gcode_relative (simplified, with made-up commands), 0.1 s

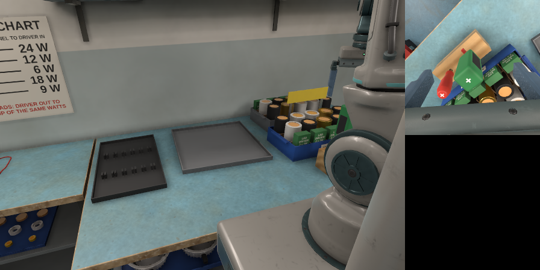R 343 -247 274, -1 0 -100, 59 81 0, 110. Base. Camera -161 333 486, 86 -24 -45, -28 -96 -3

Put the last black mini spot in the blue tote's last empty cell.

G91 G1 X-6.6 Y6.2 Z-4.3
